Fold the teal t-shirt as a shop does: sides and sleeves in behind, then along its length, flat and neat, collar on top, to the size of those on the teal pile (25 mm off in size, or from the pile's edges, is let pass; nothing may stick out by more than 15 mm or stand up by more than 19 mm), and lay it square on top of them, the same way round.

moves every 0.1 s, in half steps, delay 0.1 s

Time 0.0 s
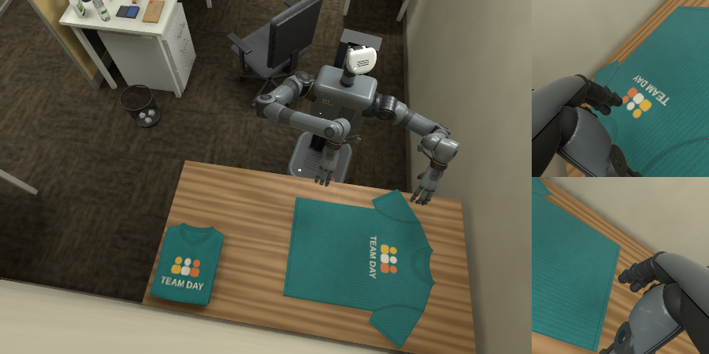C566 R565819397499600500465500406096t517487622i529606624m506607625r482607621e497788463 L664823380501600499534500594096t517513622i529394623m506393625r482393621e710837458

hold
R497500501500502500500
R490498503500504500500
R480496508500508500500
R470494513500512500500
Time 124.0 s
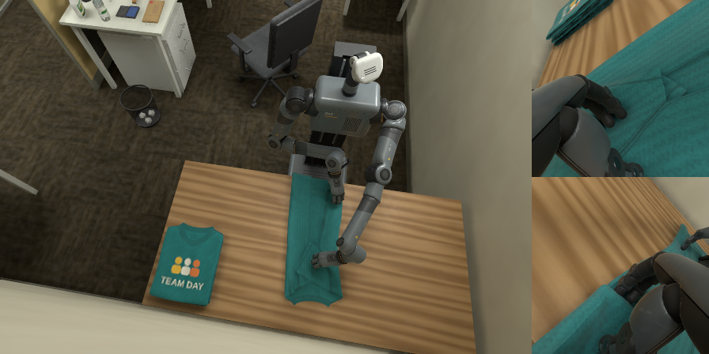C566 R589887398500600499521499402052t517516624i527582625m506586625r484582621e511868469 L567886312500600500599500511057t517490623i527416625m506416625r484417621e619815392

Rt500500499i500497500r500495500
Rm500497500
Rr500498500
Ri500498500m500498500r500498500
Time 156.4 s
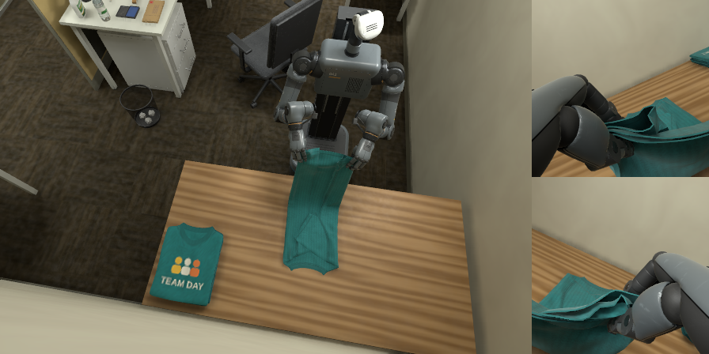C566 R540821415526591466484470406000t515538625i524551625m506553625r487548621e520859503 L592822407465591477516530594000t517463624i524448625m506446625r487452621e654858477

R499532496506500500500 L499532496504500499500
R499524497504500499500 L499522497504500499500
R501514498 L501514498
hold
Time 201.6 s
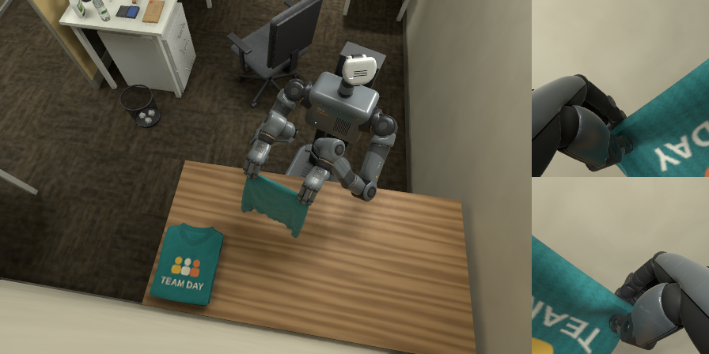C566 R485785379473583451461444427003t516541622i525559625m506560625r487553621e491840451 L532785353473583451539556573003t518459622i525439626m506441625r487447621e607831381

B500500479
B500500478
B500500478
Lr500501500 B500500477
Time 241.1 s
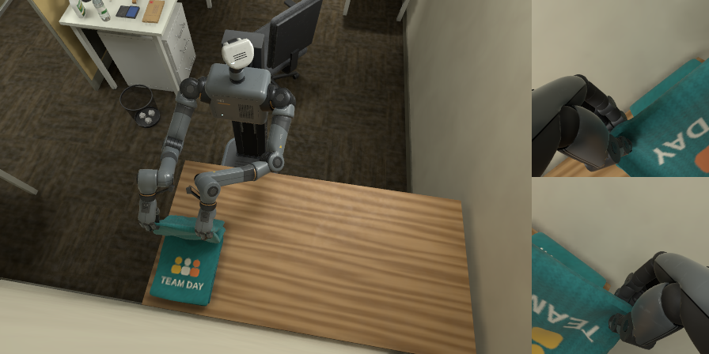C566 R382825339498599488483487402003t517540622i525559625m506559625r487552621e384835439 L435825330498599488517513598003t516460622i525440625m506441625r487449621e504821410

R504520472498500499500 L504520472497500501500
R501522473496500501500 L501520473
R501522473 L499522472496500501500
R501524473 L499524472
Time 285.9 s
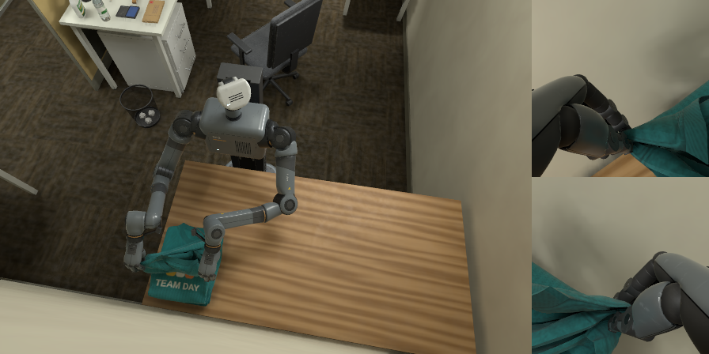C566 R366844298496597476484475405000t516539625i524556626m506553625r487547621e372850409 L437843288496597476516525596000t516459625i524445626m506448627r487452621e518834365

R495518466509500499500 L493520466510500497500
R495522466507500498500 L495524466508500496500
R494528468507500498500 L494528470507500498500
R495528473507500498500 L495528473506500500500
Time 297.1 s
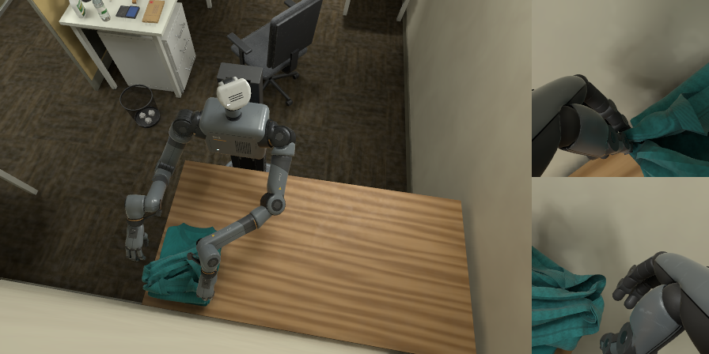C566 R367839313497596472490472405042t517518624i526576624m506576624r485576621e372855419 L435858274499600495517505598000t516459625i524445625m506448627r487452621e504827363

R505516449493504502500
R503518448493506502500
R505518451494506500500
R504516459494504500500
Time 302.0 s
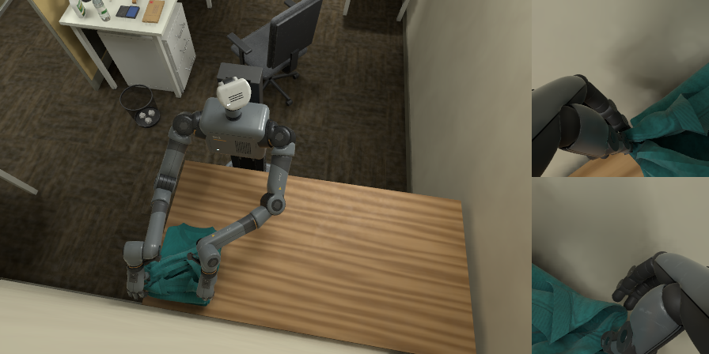C566 R369856280499600496483496402036t517521624i526573624m506573624r485572621e381836390 L435858274499600495517505598000t516459625i524445625m506448627r487452621e504827363

Rt500504500i500496500m500496500r501494500
Rt500504500i500496500m500496500r501494500
Rt500504500i500496500m500496500r501494500
Rt500504500i500496500m500496500r501494500
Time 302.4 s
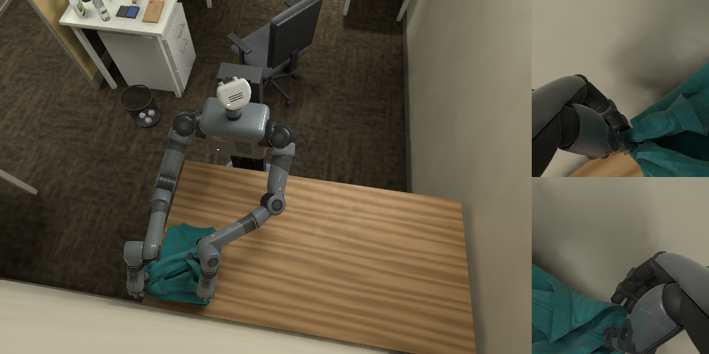C566 R369856280499600496483496402027t517525624i525568624m506568624r486565621e381836390 L435858274499600495517505598000t516459625i524445625m506448627r487452621e504827363

Rt500504500i500496500m500496500r501494500
Rt500504500i500496500m500496500r501494500
Rt500505500i500496500m500495500r501494500
Rt500505500i500496500m500495500r501494499
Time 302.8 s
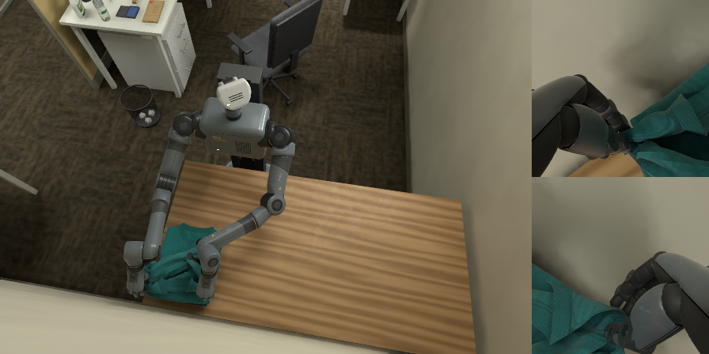C566 R369856280499600496483496402017t517530624i525564624m506563624r487557621e381836390 L435858274499600495517505598000t516459625i524445625m506448627r487452621e504827363

Rt500505500i500496500m500495500r501494499
Rt500505500i500496500m500495500r501494500
Rt500505500i500495500m500495500
Rt500505500i500495500m500495500r500497500
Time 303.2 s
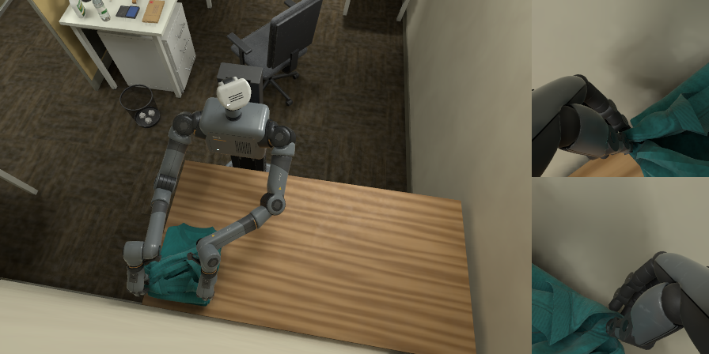C566 R369856280499600496483496402005t517536624i525559625m506557625r487550621e381836390 L435859274499600495517505598000t516459625i524445625m506448627r487452621e504827363

Rt500505500i500495500m500495500
Rt500506500i499494500m500494500
Rt500507499i499493499m500493499
Rt500504498i499492498
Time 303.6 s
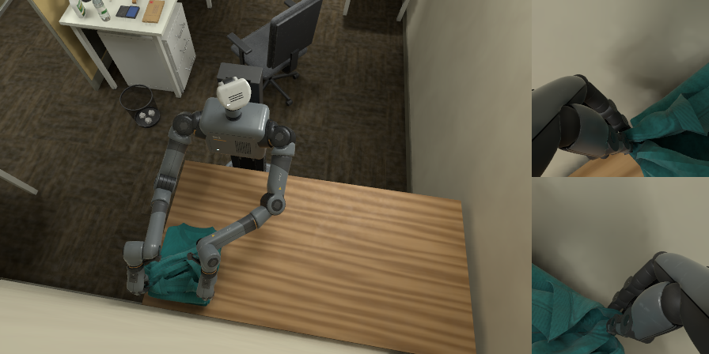C566 R369856280499600496483496402001t516537625i524555626m506553626r487548621e381836390 L435858274499600495517505598000t516459625i524445625m506448627r487452621e504827363

Rt502519494i499490496m500493496
Rt504532487i499484493m500490494
Rt506542481i498479490m500488493
hold
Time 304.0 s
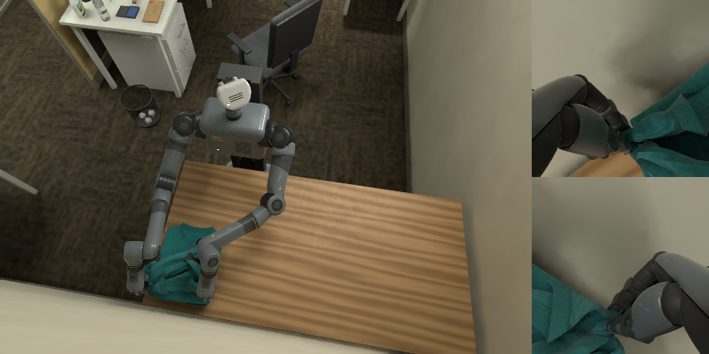C566 R369856280499600496483496402000t516537625i524554625m506553626r487548621e381836390 L435858274499600495517505598000t516459625i524445625m506448627r487452621e504827363

hold
Rm500485492
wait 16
R502496501 L500496500
R501492503 L500492500
R501484504497498501500 L502484501498500499500
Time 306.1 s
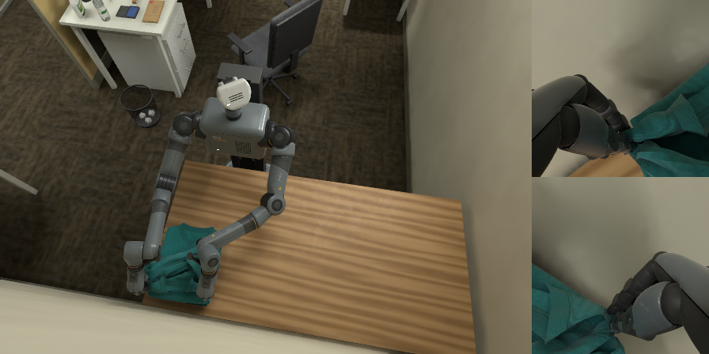C566 R369856280499600496483496402000t514540625i524553625m506555627r487548621e381836390 L435858274499600495517505598000t516459625i524445625m506448627r487452621e504827363

R500478506496498501500 L502476501
R499472508496500501500 L502470501496500501500
R499468510493500502500 L501466503496500501500
R500466513493500502500 L503464503496500501500e513488494
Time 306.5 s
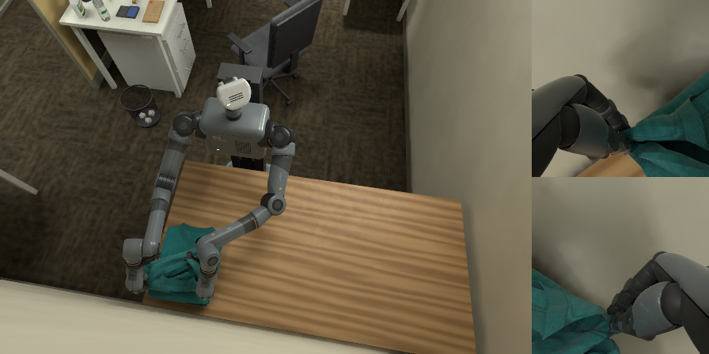C566 R369852281499600494483493402000t514540625i524553625m506555627r487548621e380836391 L435854274499600493517507598000t516459625i524445625m506448627r487452621e505826362

R500466513494500500500 L504462501496500501500
R499466515494500500500 L503464503496500501500
R499468515495500502500 L502464505493500502500
R498468516495500502500 L502464505493500502500
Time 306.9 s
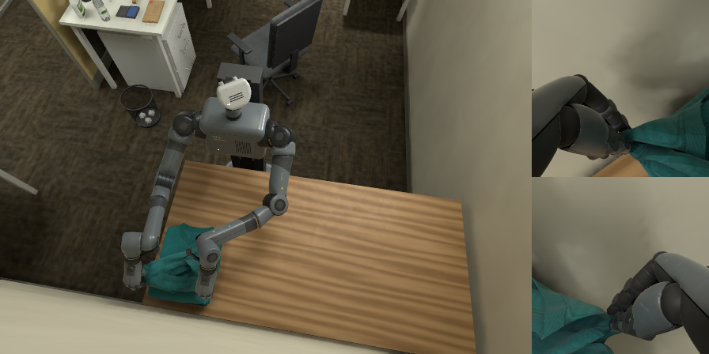C566 R369844283498599488483488402000t514540625i524553625m506555627r487548621e378838393 L436846275499599490517511598000t516459625i524445625m506448627r487452621e507824361

R500466517494500500500 L504464508493500502500
R500468519494500500500 L505464510493500502500
R498470518493500502500 L506466513494500500500
R498472516 L504470512494500500500
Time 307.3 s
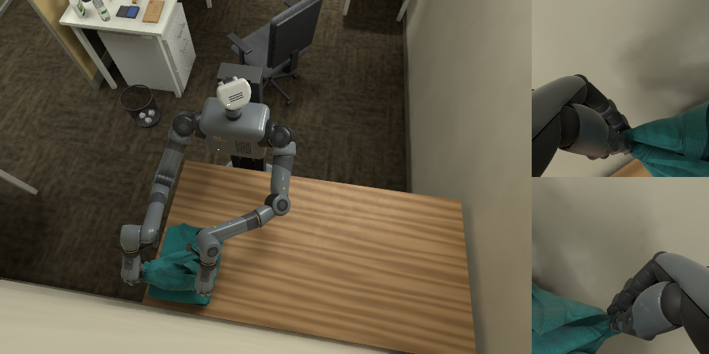C566 R369837287497599484484483403000t514540625i524553625m506555627r487548621e377839395 L436838276497599484516516597000t516459625i524445625m506448627r487452621e510824361

R499478515496500501500 L505476510496500501500
R500486511 L502484505497500501500
R500492506 L501490503
L499494502
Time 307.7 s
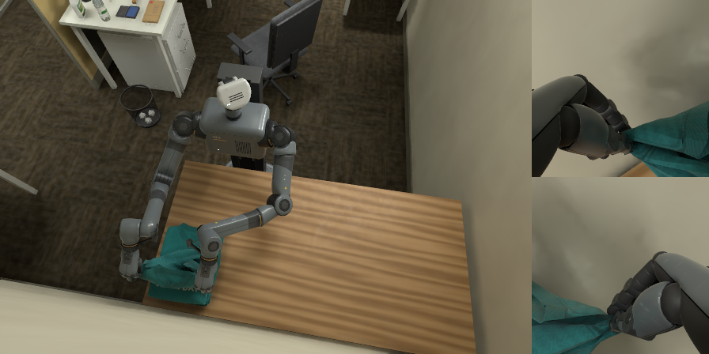C566 R368833290496598480484480403000t514540625i524553625m506555627r487548621e376841397 L437833278497598480516520597000t516459625i524445625m506448627r487452621e511824361

R500498500
hold
hold
hold
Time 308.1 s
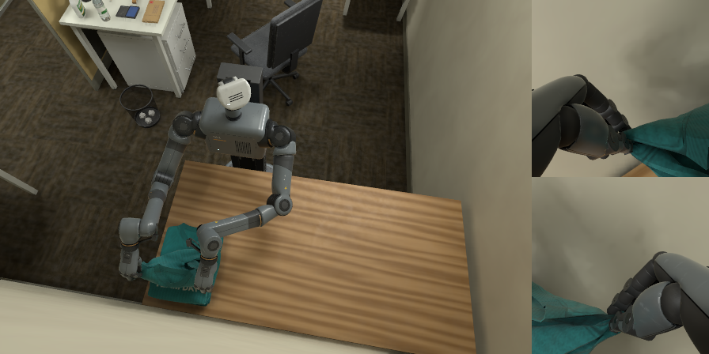C566 R368832290496598480484480403000t514540625i524553625m506555627r487548621e376840397 L437832278497598480516520597000t516459625i524445626m506448627r487452621e511824360

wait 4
L502500501498500499500
hold
hold
hold
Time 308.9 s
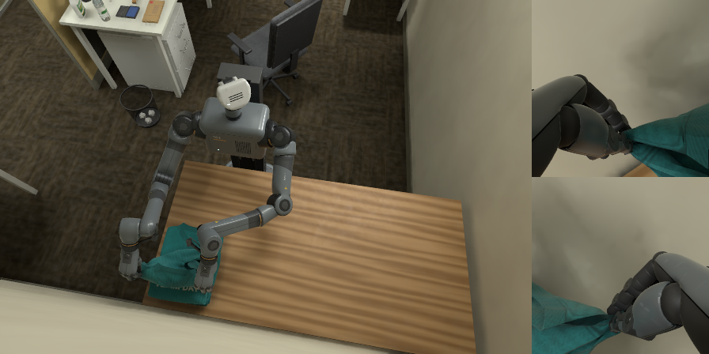C566 R368832290496598480484480403000t514540625i524553625m506555627r487548621e376840396 L437832278497598480516521596000t516459625i524445626m506448627r487452621e512824361

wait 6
R499494502497500501500 L499494502
R499488502 L499488502497500501500
R499480504496500501500 L501480504
R498470506494500500500 L504472506495500502500
R497460508493500502500 L504460508491500501500
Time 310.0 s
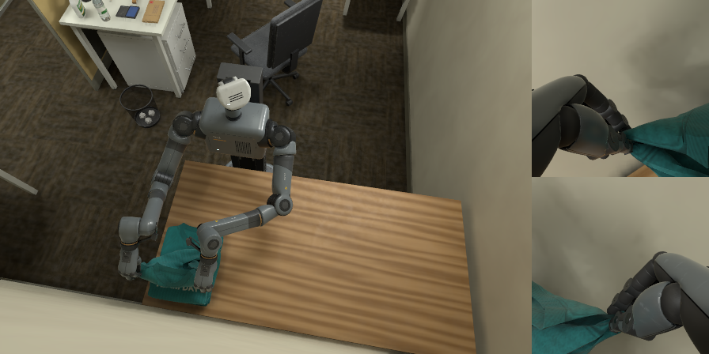C566 R368830290496598478484478404000t514540625i524553625m506555627r487548621e375840397 L437830279497598478516522596000t516459625i524445626m506448627r487452621e512823360

R499452510491500501500 L506454508491500501500
R499448510491500501500 L505448510491500501500
R499448510491500501500 L506448508491500501500e511484493
R499448510490500503500 L506448508490500503500e513484494
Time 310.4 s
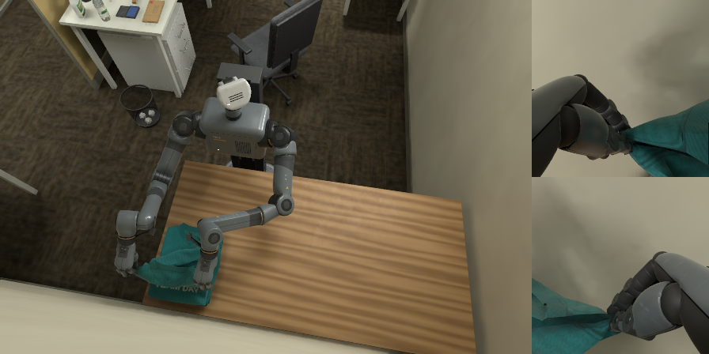C566 R368820292495596472484472405000t514540624i524553625m506555627r487548621e374839396 L438820280496596472516528595000t516459625i524445626m506448627r487452621e513822360

R499448510490500503500 L506448508489500502500
R500446511489500500500 L507448509489500500500
R502448511489500500500 L507448509491500501500
R503448510491500501500 L507448509491500501500
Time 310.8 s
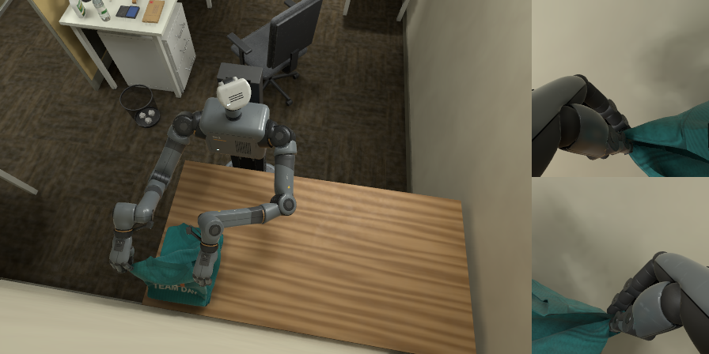C566 R367809294494594465484465408000t514540624i524553625m506555627r487548621e373837395 L439809282494593465516536592000t516459625i524445626m506448627r487452621e515819358

R501448509491500501500 L507448509491500501500
R503448510490500503500 L507448509490500503500
R503450510490500503500 L507450509490500503500
R506446508491500501500 L507448509491500501500
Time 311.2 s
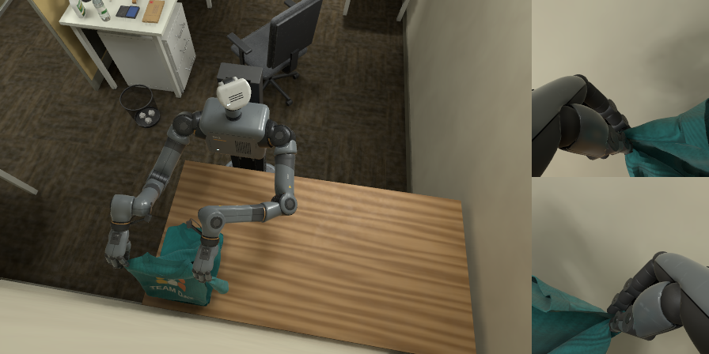C566 R368798296493591459485458411000t514540624i524553625m506555627r487548621e373834393 L441798283493591458515542589000t516459625i524445626m506448627r487452621e516816358

R507446509491500501500 L510446508491500501500
R507448509490500503500 L510448508489500500500e510478495
R509448510490500503500 L512448508489500500500
R512448508491500501500 L512448508490500503500
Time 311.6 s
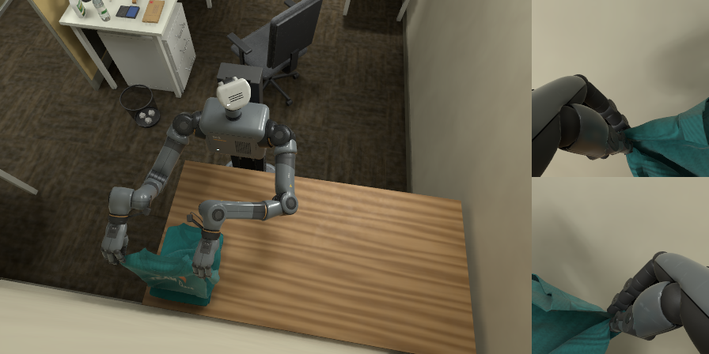C566 R369786297491588452486452414000t514540624i524553625m506555627r487548621e372830391 L443786285492587452515549586000t516459625i524445625m506448627r487452621e517811357

R512448508489500500500 L512448508490500503500
R512448508489500500500 L512448508491500501500
R514448509491500501500 L512448508491500501500
R516448508491500501500 L512450508491500501500
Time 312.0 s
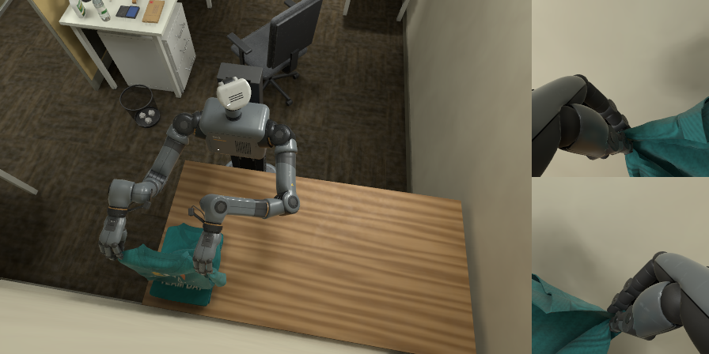C566 R371775299491584446486445418000t514540624i524553625m506555627r487548621e373825388 L445775287491584446514555582000t516459625i524445625m506448627r487452621e518807356

R516450508490500503500 L514448507491500501500
R516450508490500503500 L514450507491500501500
R516450508491500501500 L514450507491500501500
R516452508491500501500 L514450507490500503500
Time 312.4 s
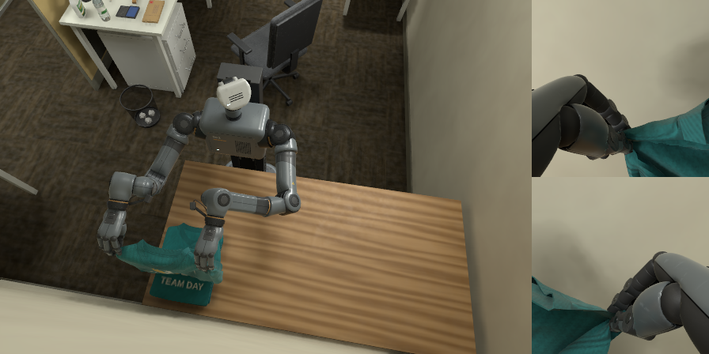C566 R375764300490580440487440421000t514540624i524553625m506555627r487548621e373820385 L448764288490580441514560579000t516459625i524445625m506448627r487452621e518803355

R516452508491500501500 L516450508490500503500e509480499
R517450506491500501500 L518452509491500501500e509478499
R519450507491500501500 L519452507491500501500e511478500
R521452507491500501500 L520452505491500501500
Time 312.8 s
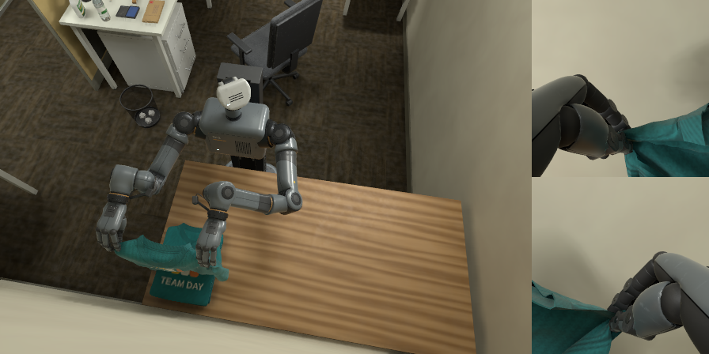C566 R378753302489576436487435425000t514540624i524553625m506555627r487548621e374815383 L451753289489575435513566574000t516459625i524445625m506448627r487452621e520799355

R521452505491500501500 L522450504491500501500
R522450504490500503500 L524450504491500501500
R526450505490500503500 L526452505491500501500
R528450506491500501500 L526450505490500503500
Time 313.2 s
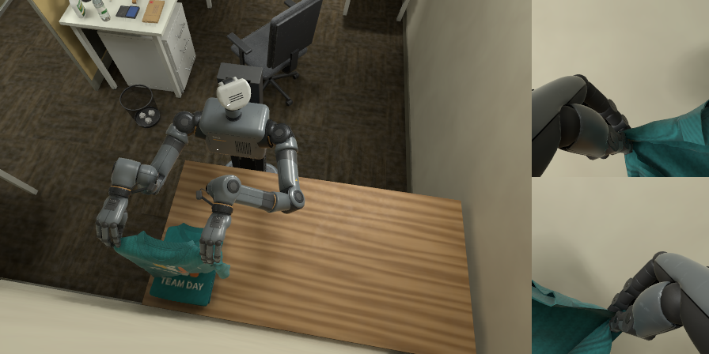C566 R383742303488571431488430430000t514541624i524553625m506555627r487548621e376809380 L456742290489571431512570570000t516459625i524445625m506448627r487452621e522795355

R528452506491500501500 L528452506493500502500
R528454504491500501500 L530454504493500502500
R530456504493500502500 L530456504491500501500
R532458505493500502500 L531458502491500501500
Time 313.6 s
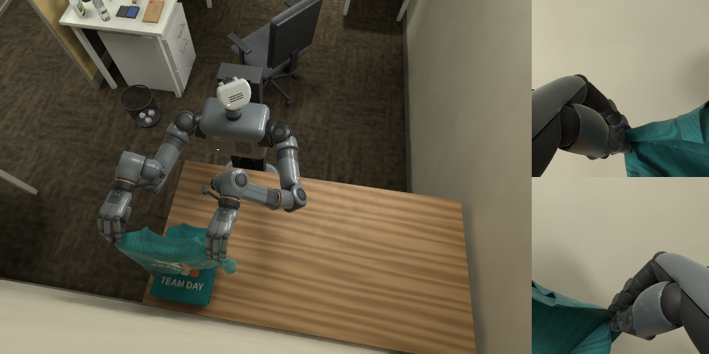C566 R389732303487566426489425434000t514541624i524553625m506555627r487548621e379802378 L462732291487567427511575566000t516459625i524445625m506448627r487452621e523791355

R532458505493500502500 L533458503493500502500
R534462506493500502500 L532460505493500502500
R534462506493500502500 L532462505493500502500
R534464506494500500500 L537464504
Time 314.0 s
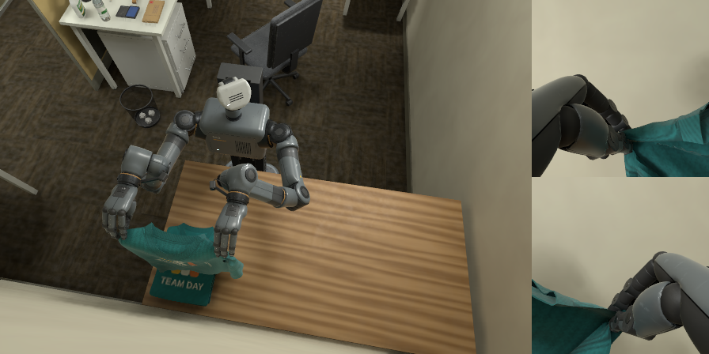C566 R396723304487563423490422438000t514541624i524553625m506556627r487548621e383796376 L469723292487562423511578561000t516459625i524445625m506448627r487452621e526788356

R537468504494500500500 L538468505496500501500
R540470506 L540470506494500500500e521488505
R543470505496500501500 L543470505494500500500e525488507
R545470505495500502500 L545470505496500501500
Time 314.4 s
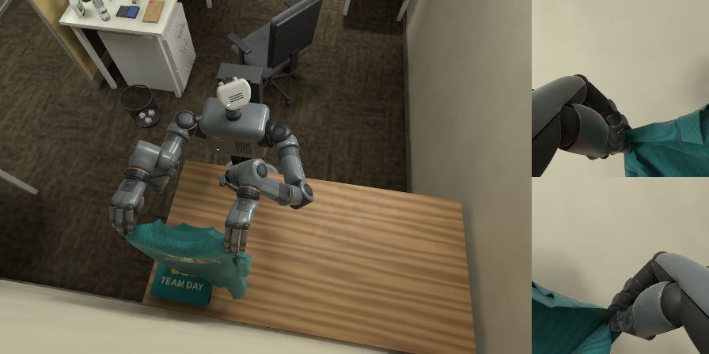C566 R404715305487560421490420441000t514541624i524553625m506556627r487548621e387790375 L477716293487559421510581558000t516459625i524445625m506448627r487452621e530785357

R546472508495500502500 L545472505497500501500
R546474508496500501500 L545476505497500501500
R545478505 L547478506496500501500
R541482504498500499500 L541482504
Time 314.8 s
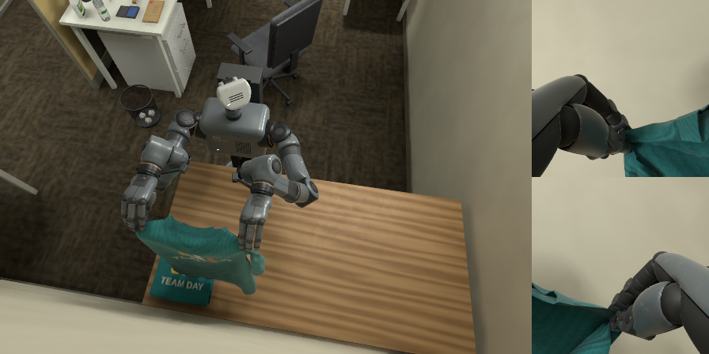C566 R414709306486557419491418444000t514541624i524553625m506556627r487548621e392785374 L487710294486557419510582556000t516459625i524445625m506448627r487452621e534783358

R535486504 L533486503497500501500
R522490504497500501500 L522490504
R511494504 L512494502
hold
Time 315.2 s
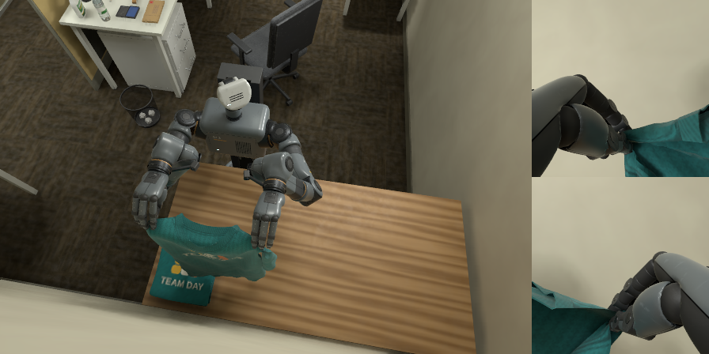C566 R421706307486556418491417445000t514541624i524553625m506556627r487548621e396781374 L494707294486555418510583555000t516459625i524445625m506448627r487452621e537783359

hold
hold
hold
hold
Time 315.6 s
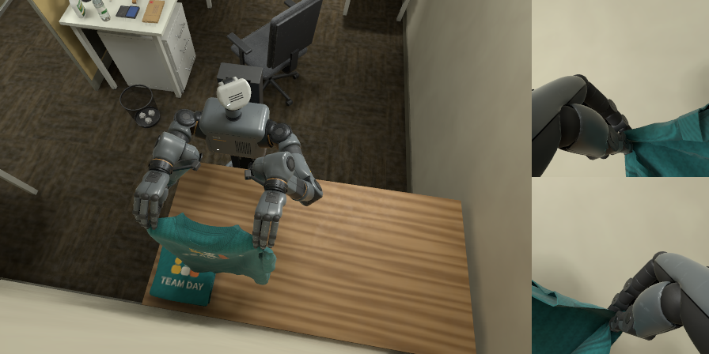C566 R422706307486556418491417445000t514541624i524553625m506556627r487548621e396781374 L495706294486555418510583555000t516459625i524445625m506448627r487452621e538783359

hold
hold
hold
hold
